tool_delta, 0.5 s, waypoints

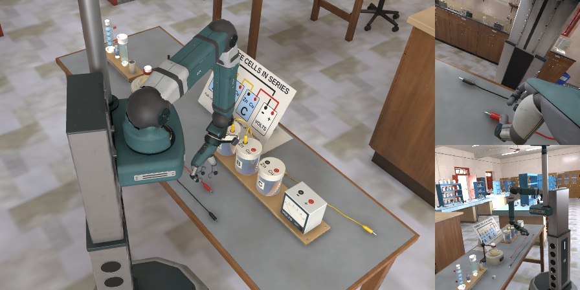R 18 1258 1140, 18 93 -31, -86 0 -50, 13, tips 18 28 106, 17 66 107, 7 44 74. Base. Camera 1293, 3 69 73, 100 -5 0

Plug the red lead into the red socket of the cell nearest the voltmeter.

R490500538500500500493t500505500i501494500m500500500 B499500500
